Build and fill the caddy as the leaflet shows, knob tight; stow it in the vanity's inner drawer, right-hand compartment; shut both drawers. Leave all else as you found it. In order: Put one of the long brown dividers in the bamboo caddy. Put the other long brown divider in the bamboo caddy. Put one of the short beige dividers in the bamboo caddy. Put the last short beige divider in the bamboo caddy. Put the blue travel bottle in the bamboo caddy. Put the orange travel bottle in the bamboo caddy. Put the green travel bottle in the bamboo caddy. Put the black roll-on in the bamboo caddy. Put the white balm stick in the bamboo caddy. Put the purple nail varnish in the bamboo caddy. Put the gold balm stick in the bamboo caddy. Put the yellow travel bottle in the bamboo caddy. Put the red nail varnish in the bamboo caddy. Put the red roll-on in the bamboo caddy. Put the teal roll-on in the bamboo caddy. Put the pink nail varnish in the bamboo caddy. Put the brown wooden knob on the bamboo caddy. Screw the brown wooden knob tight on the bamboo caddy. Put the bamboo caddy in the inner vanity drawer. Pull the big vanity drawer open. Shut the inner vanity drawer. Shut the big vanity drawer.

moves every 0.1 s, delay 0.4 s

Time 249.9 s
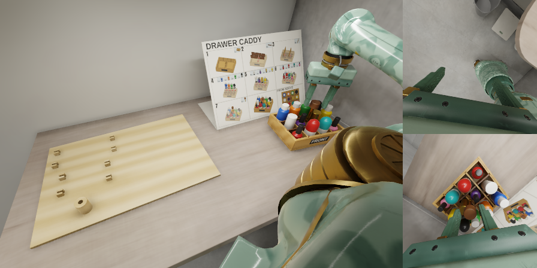C543 R591585379500600500401500516042e610544311 L401574207500600500575500567110e404525134 E448542

hold
R500499499500500500500
R500499499500500500460
R500500500500500500460
R500500500500500500472
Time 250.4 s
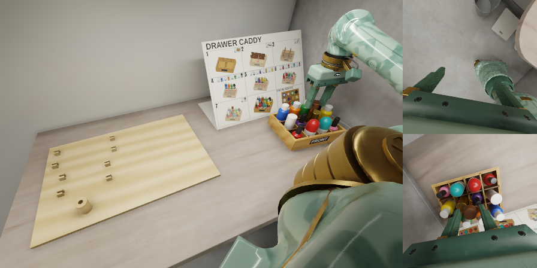C543 R591585380500600500403500477042e609548311 L401575207500600500575500567110e404525134 E448542

hold
R500500500500501500500
R500500500500507500500
R500500500500515500500
R500500500500526500500
R500500500500535500500e501493499
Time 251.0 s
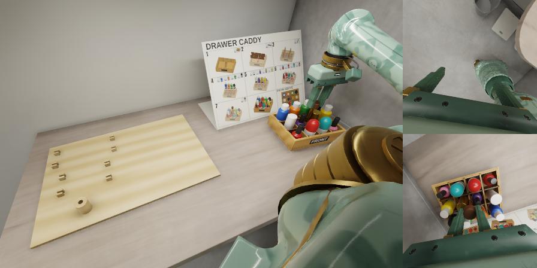C543 R591585379500600500403500477026e609548311 L401575207500600500575500567110e404525135 E448542

R500500500500544500500
R500500500500550500500
R501500499500554500500e501485499
R501500499500554500500
R501500499500555500500e500485500
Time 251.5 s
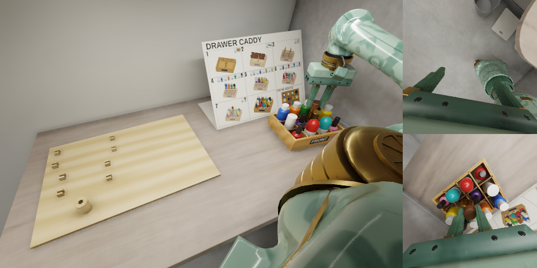C543 R591585379500600500402500522026e610544311 L401574207500600500575500567110e404524135 E448542

R501500499500554500500
R501500499499555500500e499484500
R501500499499554500500
R501501498500554500500e498483500
R501501498499555499500
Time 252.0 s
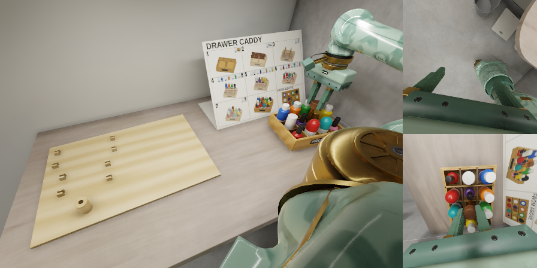C543 R591585380500600501467499594026e610536310 L401574207500600500575500567110e404525134 E448542

R501501498499555499500e497484500
R501501497499554500500
R501501497499554500500
R500501497499554500500e495484500
R500501497499555500500
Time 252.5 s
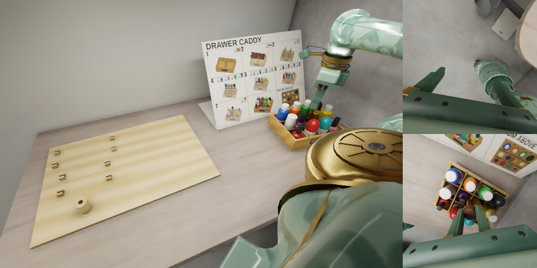C543 R591585380500600501564499577026e609527309 L401575207500600500575500567110e404525134 E448542

R500501497499555500500
R500501496499554500500e492482502
R499501496499554500500e492483503
R499501496499554500500e490482504
R499501497499554500500e488481505
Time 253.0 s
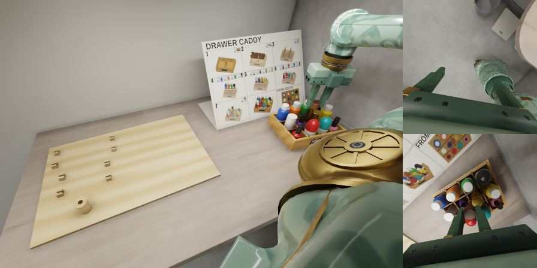C543 R592585380500600501599500485026e607518310 L401574207500600500575500567110e404524134 E448542

R499501497499555500500
R499501497499554500500
R498501497499553500500
R498502497499552500500
R498502497499546500500e486488506
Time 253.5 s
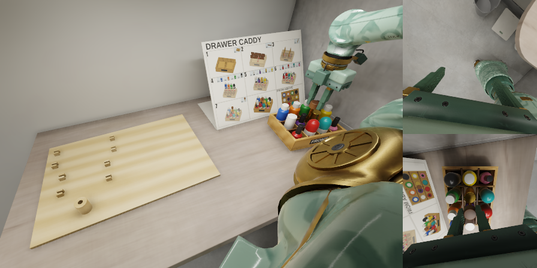C543 R592585380501600501538501408026e601508311 L401575207500600500575500567110e404525134 E448542

R498502498499538500500
R498502498499528501500
R498502498499519501500
R498502498499510501500
hold
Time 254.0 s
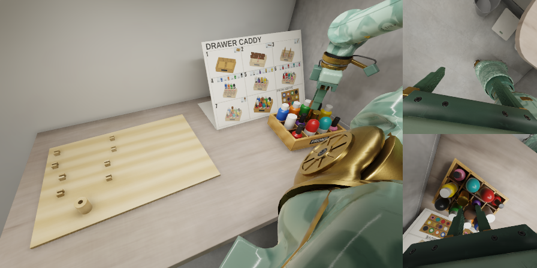C543 R592585380501600501448501414026e593498314 L401574207500600500575500567110e404524134 E448542

hold
R498501498499499501516
hold
hold
hold
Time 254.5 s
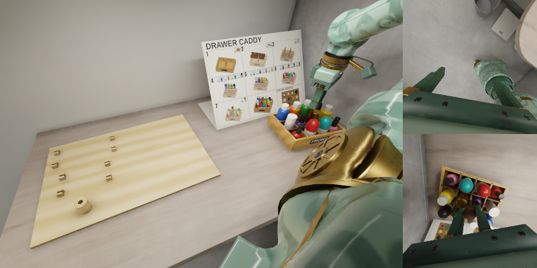C543 R592585380501600501429501430026e590496316 L401574207500600500575500567110e404524135 E448542

R501500500500499500500
R501500500500493500500
R500500499500485500500
R500500499500474500500
R500500500500465500500
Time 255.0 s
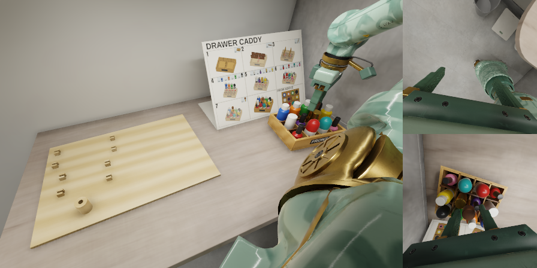C543 R591585379500600500429500429042e590496316 L401574207500600500575500567110e404524134 E448542

R501500500500456500500
R501499500500449500500
R500499500500447501500
R500500500500446501500
R500500500500446500500e515521495
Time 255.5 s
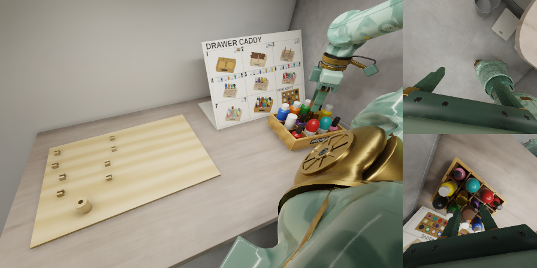C543 R591586379500600500468500405042e594499314 L401574207500600500575500567110e404525134 E448542

R500500500500446500500
R501499500500446500500
R500500499500445500500
R500500500500446500500e509520498
R500500500500446500500
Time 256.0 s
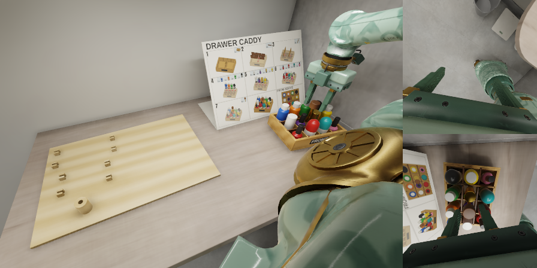C543 R591586379500600500563500422042e602509311 L401574207500600500575500567110e404525134 E448542

R501500500500445500500
R500500500499445500500e505519500
R500499500499446500500
R501499500500446500500
R501500499500446500500e503516500
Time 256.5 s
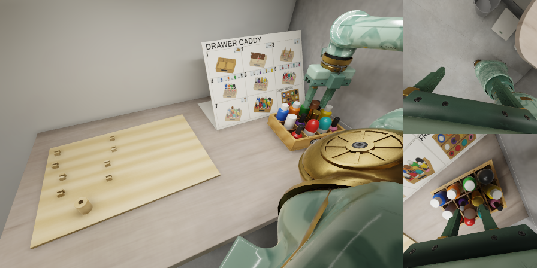C543 R591586379500600501599500514042e607519309 L401575207500600500575500567110e403525135 E448542

R500500499500446500500
R500500500500446500500e502518501
R500499500500446500500
R500499500500446500500e501517501
R500500500500445500500
